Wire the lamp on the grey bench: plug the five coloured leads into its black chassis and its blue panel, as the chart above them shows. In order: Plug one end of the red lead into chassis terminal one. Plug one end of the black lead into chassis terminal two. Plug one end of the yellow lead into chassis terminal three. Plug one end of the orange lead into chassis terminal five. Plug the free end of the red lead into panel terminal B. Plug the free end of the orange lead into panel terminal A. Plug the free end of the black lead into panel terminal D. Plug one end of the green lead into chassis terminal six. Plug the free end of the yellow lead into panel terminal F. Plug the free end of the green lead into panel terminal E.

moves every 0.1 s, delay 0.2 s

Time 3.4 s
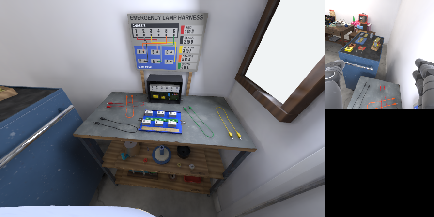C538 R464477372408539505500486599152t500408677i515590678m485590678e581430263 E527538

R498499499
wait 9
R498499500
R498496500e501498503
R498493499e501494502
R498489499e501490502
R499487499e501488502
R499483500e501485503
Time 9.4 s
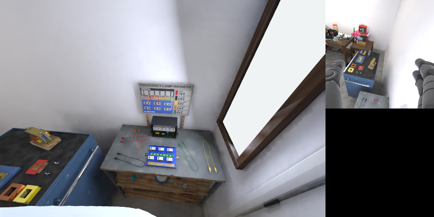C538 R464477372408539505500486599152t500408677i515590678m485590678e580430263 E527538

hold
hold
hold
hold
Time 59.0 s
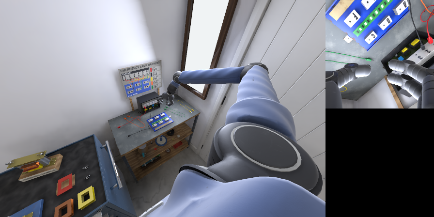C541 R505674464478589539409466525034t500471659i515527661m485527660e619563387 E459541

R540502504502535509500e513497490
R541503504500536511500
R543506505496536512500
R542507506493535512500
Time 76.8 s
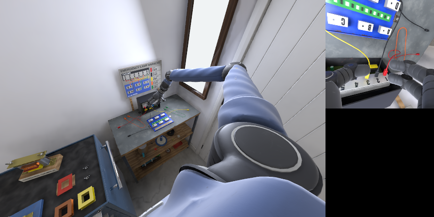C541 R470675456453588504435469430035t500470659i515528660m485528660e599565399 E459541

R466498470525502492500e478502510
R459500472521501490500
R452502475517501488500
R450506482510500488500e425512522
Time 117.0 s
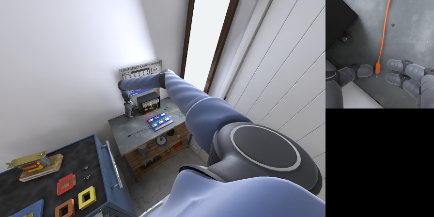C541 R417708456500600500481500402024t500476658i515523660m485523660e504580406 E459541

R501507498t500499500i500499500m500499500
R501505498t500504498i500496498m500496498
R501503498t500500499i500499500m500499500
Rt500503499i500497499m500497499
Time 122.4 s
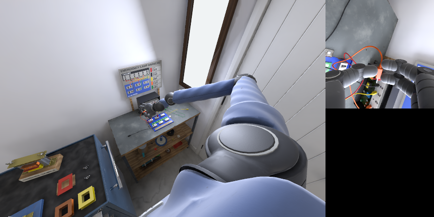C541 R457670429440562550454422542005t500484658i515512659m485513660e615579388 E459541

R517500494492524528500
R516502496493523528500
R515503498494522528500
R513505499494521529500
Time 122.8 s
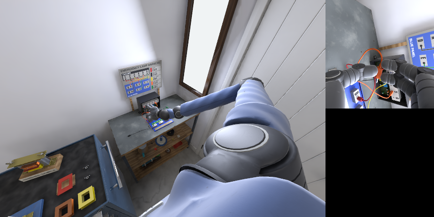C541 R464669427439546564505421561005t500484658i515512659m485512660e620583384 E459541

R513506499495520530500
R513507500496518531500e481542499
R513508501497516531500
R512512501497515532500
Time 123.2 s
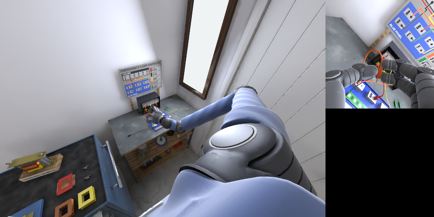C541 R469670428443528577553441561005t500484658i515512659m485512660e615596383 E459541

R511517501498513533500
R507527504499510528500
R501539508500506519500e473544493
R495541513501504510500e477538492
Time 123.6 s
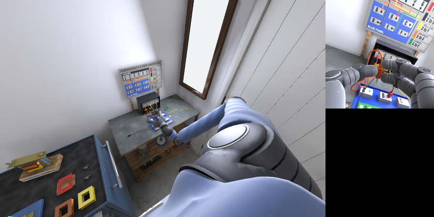C541 R474677430449509585582476552005t500484658i515512659m485512660e607615380 E459541

R491534517e487533487
R490524516e493523488
R492516514
R494508508
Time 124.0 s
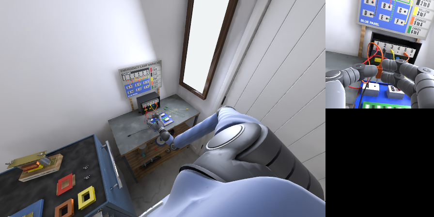C541 R471692437451503587586484549005t500484658i515512659m485512660e601628376 E459541

R497502503
hold
hold
R500499498
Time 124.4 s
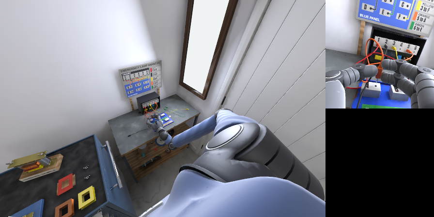C541 R470694440451504587586483549005t500484658i515512659m485512660e599630376 E459541

R500502498
R501504498
R500504499
R499503500
R498503501
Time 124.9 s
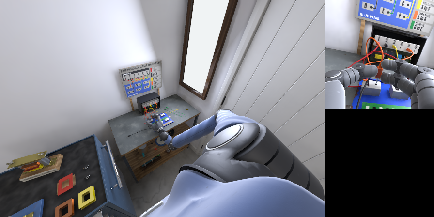C541 R470696440451504587586483549005t500484658i515512659m485512660e599631376 E459541

R499502502
R499501502
R499501501
R499501499
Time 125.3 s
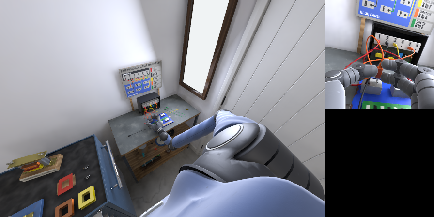C541 R469698441451504587586483549005t500484658i515512659m485512660e598632375 E459541

R501501497
R501502497499500499500
R501503497498500499500
R501503497497500499500
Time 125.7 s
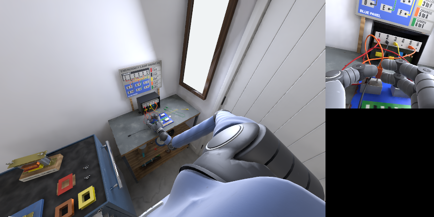C541 R469699441451504587586483549005t500484658i515512659m485513660e598632375 E459541

R501503497497500499500
R501503498497500499500
R500503498497500499500
R500502498
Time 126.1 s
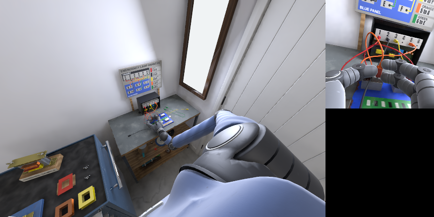C541 R469700440451508587586484549005t500484658i515512659m485512660e599631376 E459541

hold
hold
R500499498i500498500
R500497498i500499500m500499499
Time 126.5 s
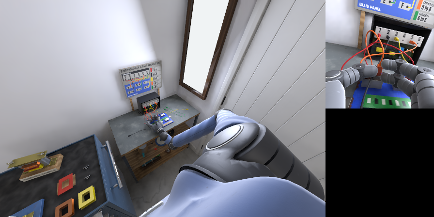C541 R469701441451510587585485550005t500484658i515512659m485512660e599630376 E459541

R500497498t500499500i500502501m500502500
R500495498t500498500i500504500m500504500
R500488498i500504501
R500482498e503490505
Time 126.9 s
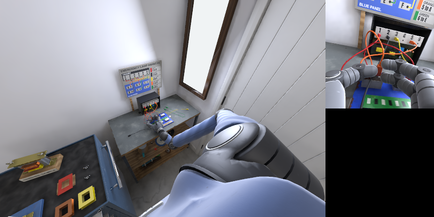C541 R470701440451510587585485550006t500484658i515513659m485513660e600630376 E459541

R500483499
R500488500
R502494499
R505497499
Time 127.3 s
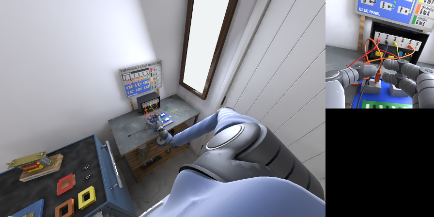C541 R470695440451510587585485550011t500482658i515516660m485516660e601626377 E459541

R504500499
R501503499
R500505499
R500506499
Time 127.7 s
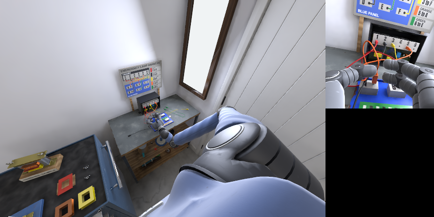C541 R471695440451510587585485550011t500482658i515516660m485516660e602626377 E459541

R500505499
R500505498t500500501
R500506498
hold
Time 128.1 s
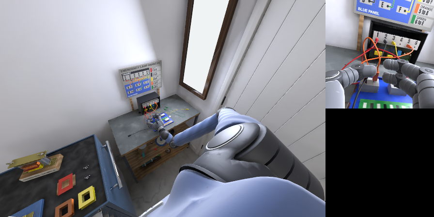C541 R471697441451510587585485550011t500483658i515516660m485516660e601628377 E459541

R501503499
R501502499
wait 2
R500495497t500490502i500509500m500508500
R500487493t500484501i500512500m500511500
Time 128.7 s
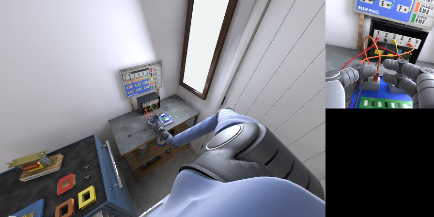C541 R471698441451510587585485550010t500483658i515516660m485516660e601628377 E459541

R505479483t500487500m500510500e508491501
R511475473500500499500t500495499e513488500
R508465475501499494500t500501499e517480502
R502457482503497487500e518471506
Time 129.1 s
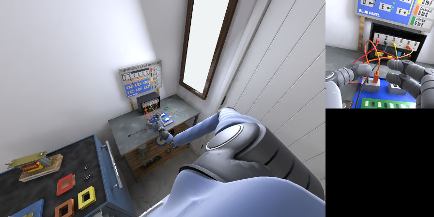C541 R472693435451511587585485550035t500469659i515526660m485526660e605625376 E459541

R494464487505493478500e517465509
R488477489506489470500e515464510
R486486489507487467500e513464510
R486489489507485467500
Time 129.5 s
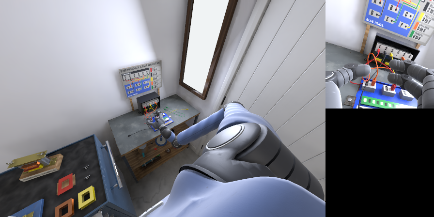C541 R472679428449519584575462554034t500471659i515528660m485527660e611612380 E459541

R486491489507482468500
R486493489508481469500
R486494490508479470500
R486495490508478471500
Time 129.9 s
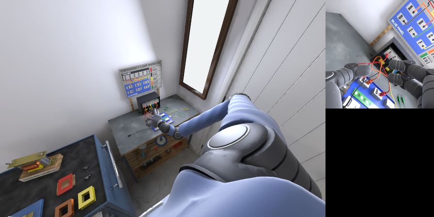C541 R466675424444535575534428560034t500471659i515528660m485527660e615599383 E459541

R486495490509476472500
R486496490509475472500
R486497490510474472500
R485498490511473473500e493482510
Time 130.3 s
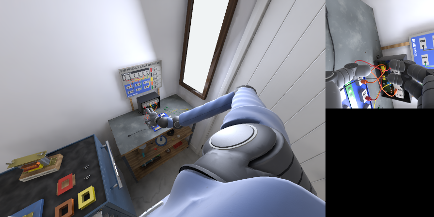C541 R460674419440550563482415550034t500471659i515528660m485527660e616589385 E459541

R485499490511472474500
R485499490511471474500
R485500490511470474500
R484500490511469475500
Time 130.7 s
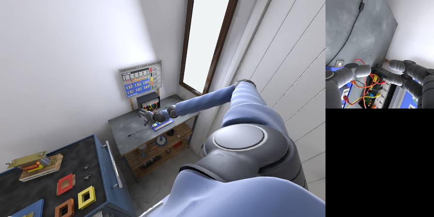C541 R454675415440563549436425518034t500471659i515528660m485527660e611584389 E459541

R483501490512468476500
R483502489512468476500e465497519
R483503489511467476500e461495521
R483503489510466477500e458495520
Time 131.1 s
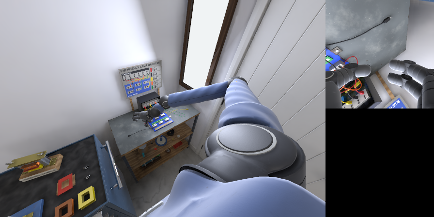C541 R448676410445576535417453470034t500471659i515528660m485527660e599584396 E459541

R483504489510466477500
R483505489509465478500
R483506489508464478500
R483507489507464479500
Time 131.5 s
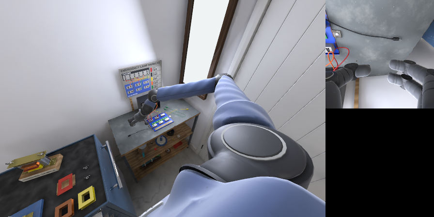C541 R441679406457587524434488426034t500471659i515528660m485527660e581582404 E459541

R483508488506463480500e443492514
R483510488504463481500
R483512489503462482500
R483516489501462483500e442496506
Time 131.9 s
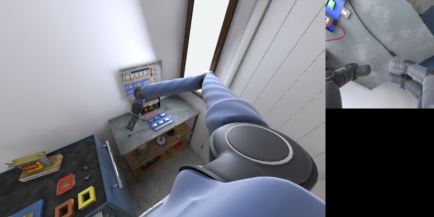C541 R435683402473595513483509402034t500471659i515528660m485527660e558580410 E459541

R484521489499464484500e440487505
R485525490498467486500e443490502
R489527493498474490500e458500499
R493528494498481494500
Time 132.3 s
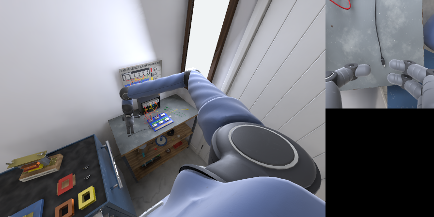C541 R429692397492600504540507408034t500471659i515528660m485527660e534576412 E459541

R496523497499490497500
R499517498500496498500
R499509498
hold
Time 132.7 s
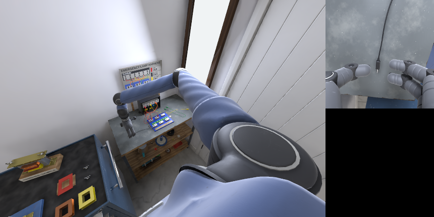C541 R427703396500600500561500421034t500471659i515528660m485527660e526580410 E459541

hold
hold
R499504500500498501500t500505500i500496500m500496500
R498510501500496500500t500506500i500495500m500495500
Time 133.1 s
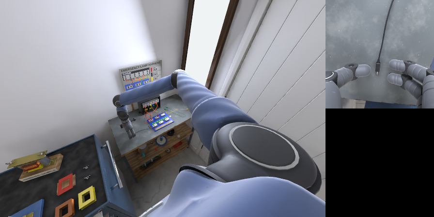C541 R427705396500600500561500421034t500471659i515528660m485527660e525580410 E459541

R499512500500497500500i500495500m500495500
R499510499t500503500i500495500m500495500
R500509498t500502500i500495500m500496500
R500508498t500502500
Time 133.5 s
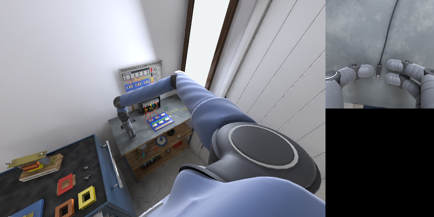C541 R426710396500600500564500423023t500477659i515522660m485522660e524583410 E459541

R500506498t500499500i500499500m500499500
R500504499t500503498i500496499m500496499
Rt500507496i500493497m500493497
Rt500509496i500492497m500492497
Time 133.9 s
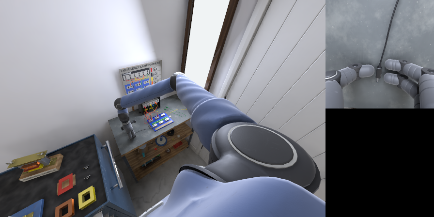C541 R426712397500600500564500423019t500478658i515519659m485519659e524584410 E459541

Ri500495499
Rt500502501i500498501m500498501
Rt500498503i500501503m500501503
hold
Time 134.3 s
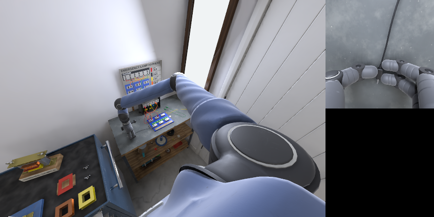C541 R426713396500600499564500423006t500485655i515513656m485513657e524585410 E459541

R501501499t500499502i500500502m500500502
R501501499t500500501m500499501
R501500499
Ri500499501m500499501
hold
R500499499t500501501
Rt500501500m500499500
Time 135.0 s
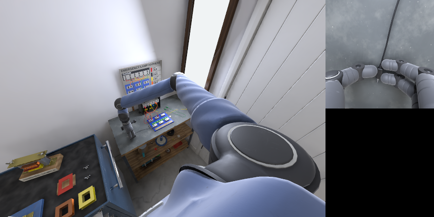C541 R426712397500600500564500423006t500484657i515513659m485513659e524584410 E459541

R500499499m500498500
Rt500502500
R501498499i500499500
Ri500498500
R500496498
R500494498
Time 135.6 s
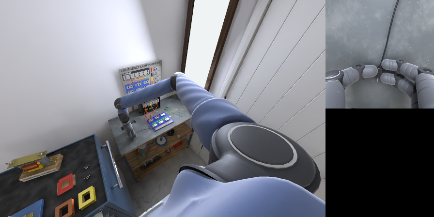C541 R426712397500600500564500423006t500484658i515513659m485513659e524584410 E459541

R500492499t500502499m500497499
R500490499
R500488499
R500487498
